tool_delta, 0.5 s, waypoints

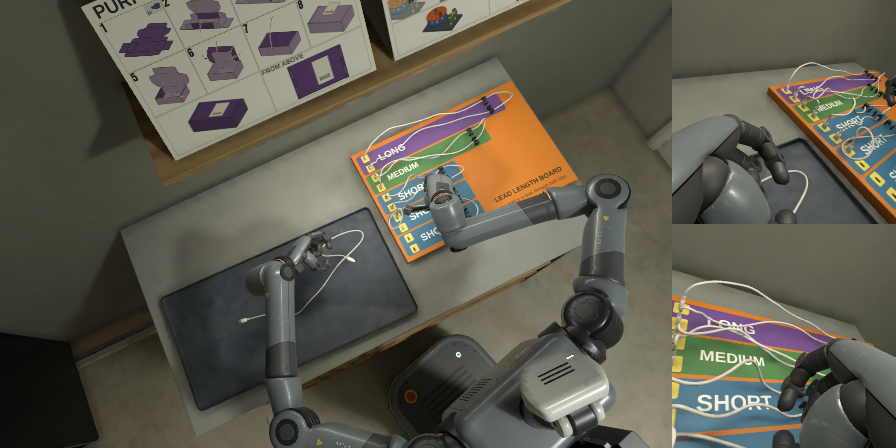R 182 1401 495, -9 100 1, 15 0 99, 7, tips 17 30 107, 25 62 109, 6 44 75, -13 40 67. L -90 1392 332, 76 64 -7, 6 -18 -98, 11, tips 17 -27 107, 26 -65 109, 6 -44 75, -13 -40 67. Base. Camera 1508, -5 96 29, 100 5 0

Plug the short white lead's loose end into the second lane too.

R448519542501482480499t500501500i500500500m500500500r500500500 L500500500500500500499t500501500i500500500m500500500r500500500 B500500500
